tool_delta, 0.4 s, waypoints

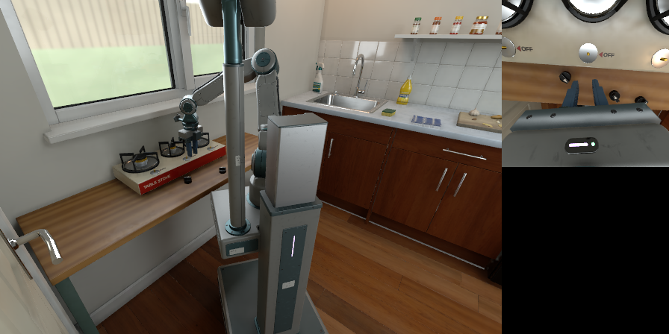R -269 484 1017, -5 100 2, 51 1 86, 26. Base. Camera 605, 0 48 88, 100 0 0

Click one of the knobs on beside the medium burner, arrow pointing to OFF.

R401596551501496442500 B500500500
